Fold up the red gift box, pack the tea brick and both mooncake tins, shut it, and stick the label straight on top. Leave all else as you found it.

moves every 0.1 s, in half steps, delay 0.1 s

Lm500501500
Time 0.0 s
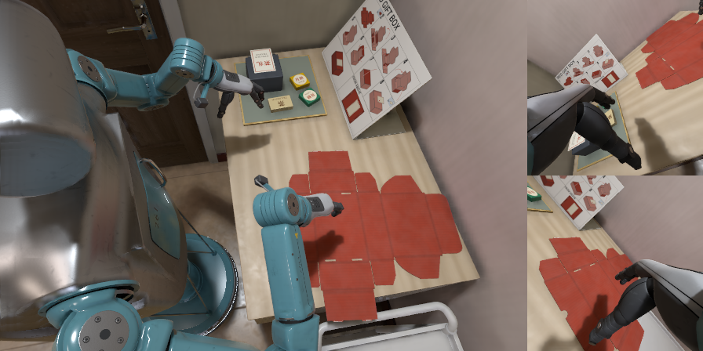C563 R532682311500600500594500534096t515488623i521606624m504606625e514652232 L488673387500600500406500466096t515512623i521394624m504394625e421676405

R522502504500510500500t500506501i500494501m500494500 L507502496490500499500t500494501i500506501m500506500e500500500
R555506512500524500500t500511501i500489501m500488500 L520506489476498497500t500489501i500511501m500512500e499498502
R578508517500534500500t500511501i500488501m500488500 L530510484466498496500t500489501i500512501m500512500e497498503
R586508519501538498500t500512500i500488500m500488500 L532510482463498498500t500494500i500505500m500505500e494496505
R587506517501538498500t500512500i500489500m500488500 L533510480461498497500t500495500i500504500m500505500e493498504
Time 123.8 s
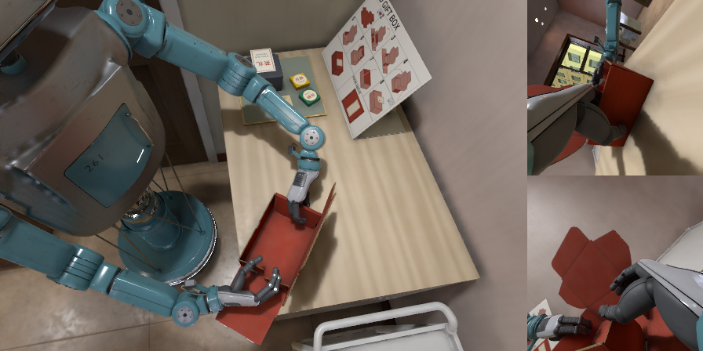C563 R505703285560498580578484440035t519523624i521573625m504573625e393689283 L533716326527585455557524579017t516465623i520432625m504434625e484663409

Lt498493501
hold
Lm501511496
Lt498492499
Lt499492499
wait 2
Lt499494499i500506499m500509497
Lt500498500i500502500m500503499
Lt500501500i500499500m500499500
Lt500502500i500499500
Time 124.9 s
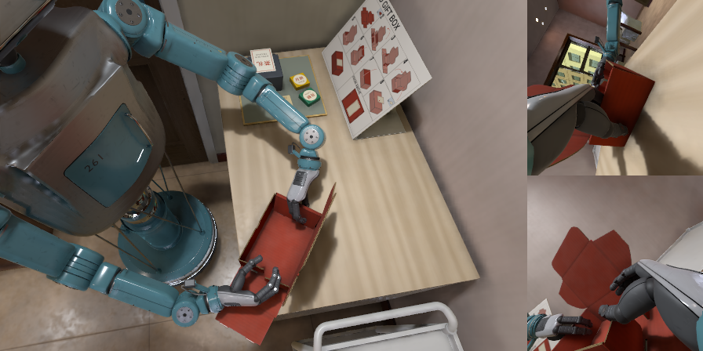C563 R505703285560498580578484440035t519523624i521573625m504573625e393689283 L533715326527585455557524579019t516466627i522431628m504434627e485663410

Lt500503499i500499499m500499499
Lt500503499i500498499m500498499
Lt500507499i500496499m500495499
Lt499509499i499496498m500493499
Lt499505499i499500498m501494499
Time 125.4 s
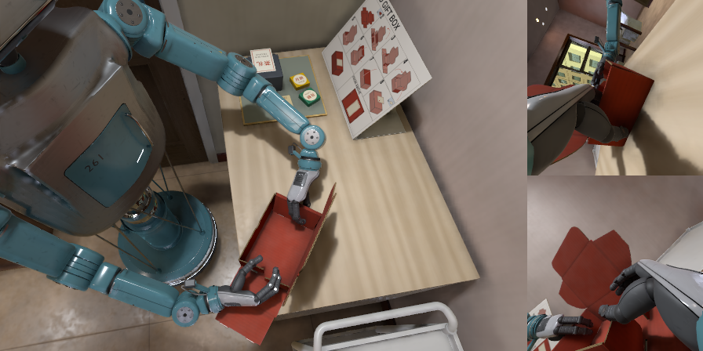C563 R505703285560498580578484440035t519523624i521573625m504573625e393689283 L533716326527585454557524578029t516472626i522426627m504429626e484663409

Li499503498m500498499
Lt500499500i499506499m500502500
L500496500498498491500t500499500i499506499m500505500
L500490500497496480500i500507499m500506500
L500488500497494476500i500507499m500505500
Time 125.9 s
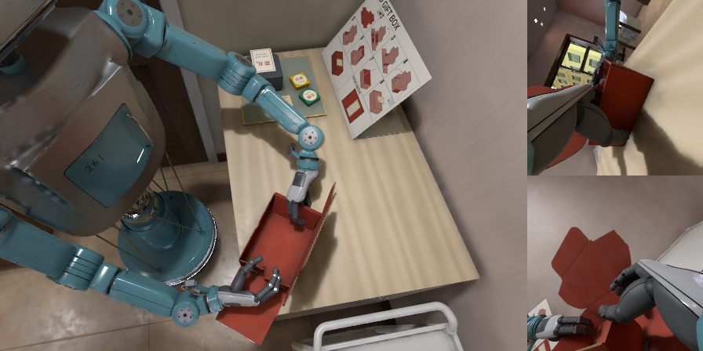C563 R505703285560497580578484440035t519523625i521573625m504573625e393689283 L533715325530583454557522579032t515475625i521427625m504428626e484664410

L500488500497494476500e491502537
L500488500497494476500i500506500m500502500
L500488500496494478500t500499500
L502492501496496484500
L502496501i499504499
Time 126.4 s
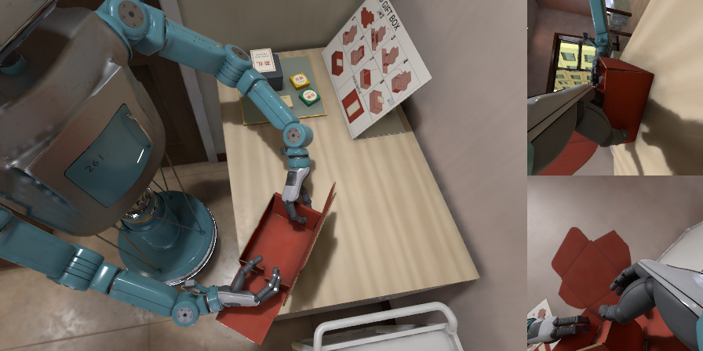C563 R505703285560498580578484440035t519523625i521573625m504573625e393689283 L533712325549574454557513581028t515474625i521430626m504432625e481665419

hold
hold
L501500502
Lt500494500i500501500m500505500
hold
Lt500494500i500501500m500506500
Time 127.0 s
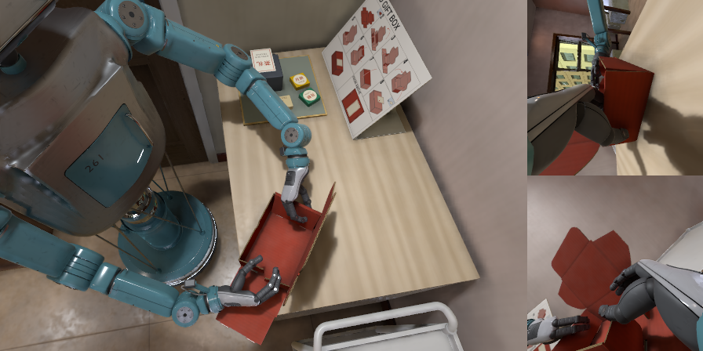C563 R505703285560498580578484440035t519523625i521573625m504573625e393689283 L533712325550573453557513581024t515471625i521430626m504435626e481665420

Lt500494500i500501500m500500499
Lt500494498i500505499m500503499
Lt501484494i500512497m500507497
Lt502475489i499519494m501511495
Li499516495m501510496
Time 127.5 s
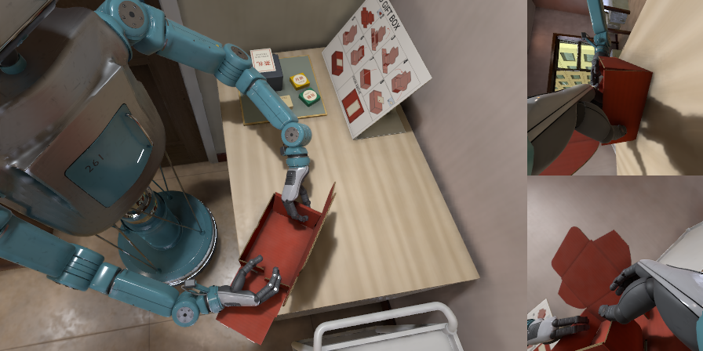C563 R505703285560498580578484440035t519523625i521573625m504573625e393689283 L533712326550573454557513581015t515465624i521433625m504437625e481665420

R498496501 Lt502484494i500511497m500507497
R498478501 Li500510497
R500458500498498499500
R500444500494496500500 Lt503484494
R502450501483492501500
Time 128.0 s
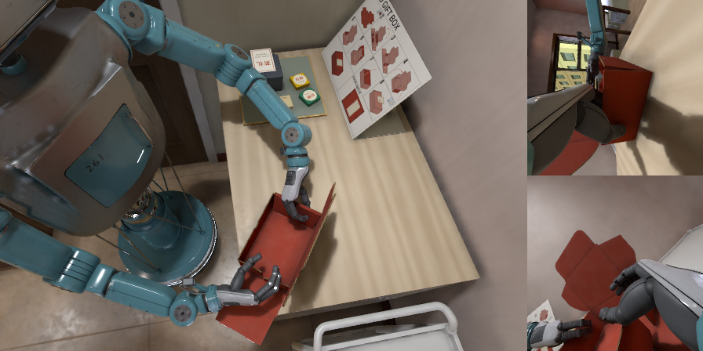C563 R505697285560499580579483441038t515520625i521573625m504573625e391690282 L533712325550573453557513581014t515465624i521434625m504437625e481665420

R501470502475488501500
R503488503468486501500
R503494505466484503500
R503494505466482503500
R503494505466482503500
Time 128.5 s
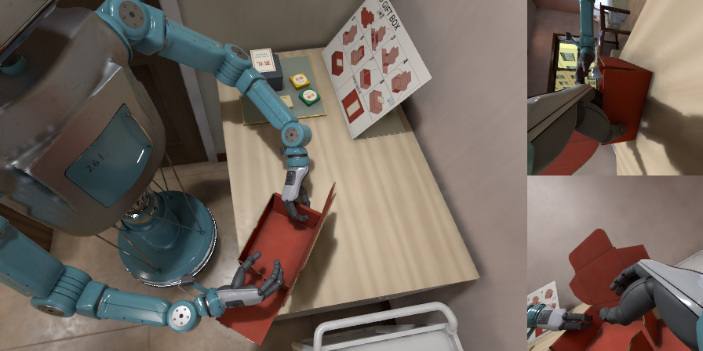C563 R505692287550521584585472456038t515520625i521573625m504573625e390687270 L533712325550573453557513581014t515465624i521434625m504437625e481665420

R503494505466484503500
R502494507466484503500
R502494507466484503500
R502494507464484502500
R502494507464484502500
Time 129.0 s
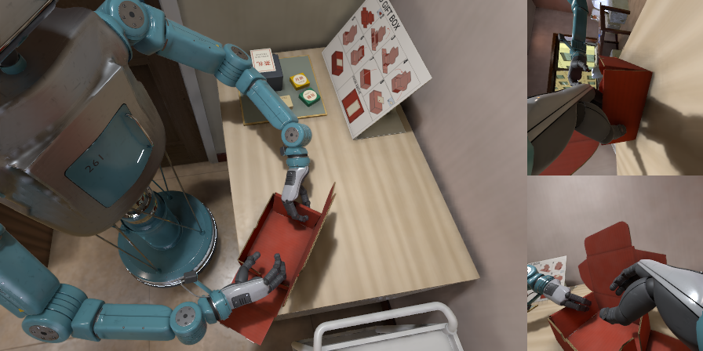C563 R505692288537548580591465479038t515520625i521573625m504573625e394681258 L533712325550573453557513581014t515465624i521434625m504437625e481665420

R502494507466484503500
R502494507466484503500
R502494509466482503500
R502496509466482503500
R502496509466484503500
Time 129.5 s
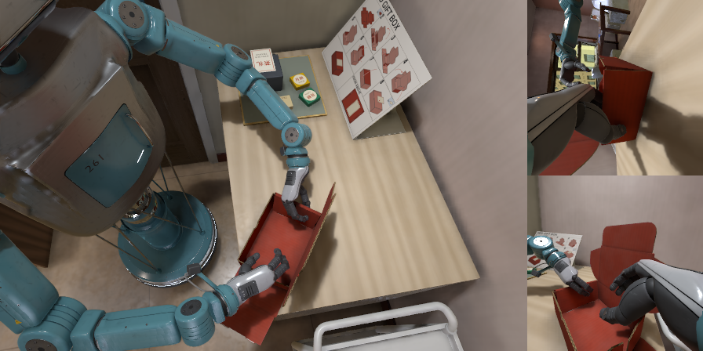C563 R505691290524572566593464505038t515520625i521573625m504573625e400673251 L533712325550573453557513581014t515465624i521434625m504437625e481665420

R502498509466484503500
R502502509466484503500
R501506511466484503500
R501508511466484501500e529472494
R501510511466484503500e528474496
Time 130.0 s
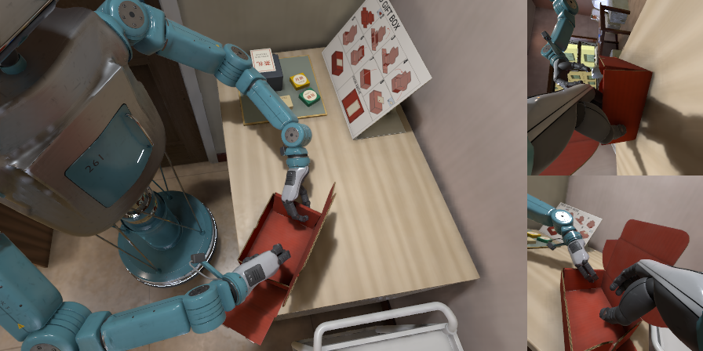C563 R505693291514589543592472528038t515520625i521573625m504573625e407667248 L533712325550573453557513581014t515465624i521434625m504437625e481665420

R502512509466484503500
R503514511466482503500
R501512511466482503500
R501512511466484503500
R501512511466484503500
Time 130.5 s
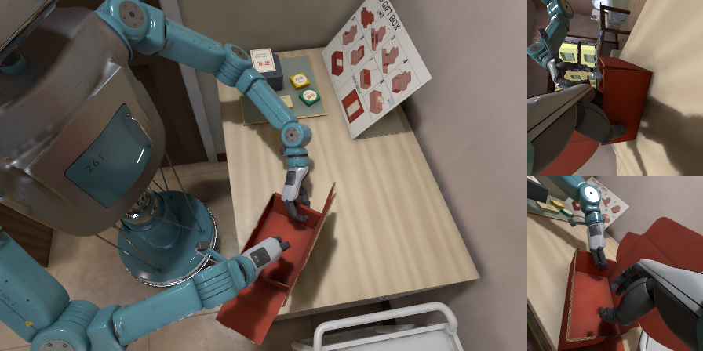C563 R505696293507599515586486548038t515520625i521573625m504573625e414661248 L533712325550573453557513581014t515465624i521434625m504437625e481665420

R501514511464484502500
R501514511464484502500
R500510508473488500500
R499504504487494500500
hold
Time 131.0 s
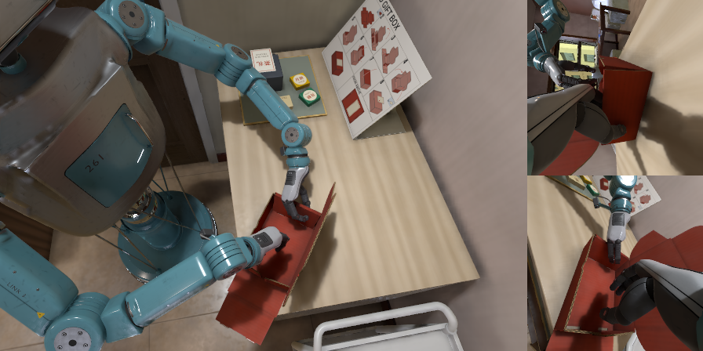C563 R505699294505599488580503560038t515520625i521573625m504573625e421657251 L533712325550573453557513581014t515465624i521434625m504437625e481665420

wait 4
R498500501
hold
hold
hold
Rt501514500i500514501m500512501
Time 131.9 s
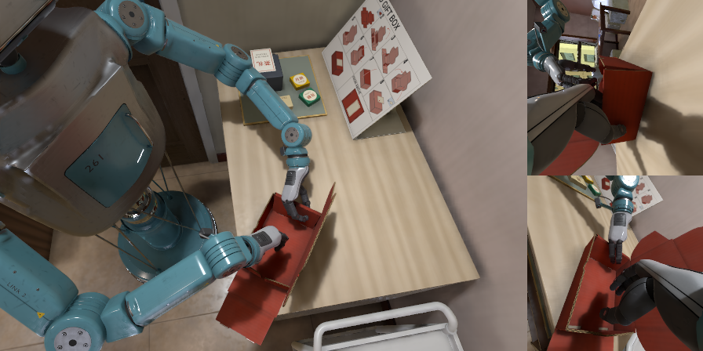C563 R505699294505599488580503561038t515520625i521573625m504573625e421657251 L533712325550573453557513581014t515465624i521434625m504437625e481665420

Rt502519498i499512501m500515502
Rt504528491i500515500m501515502
Rt505527489i501515499m501515501
Rt505525486i502515498m501515499
Rt505523484i502515498m500515499
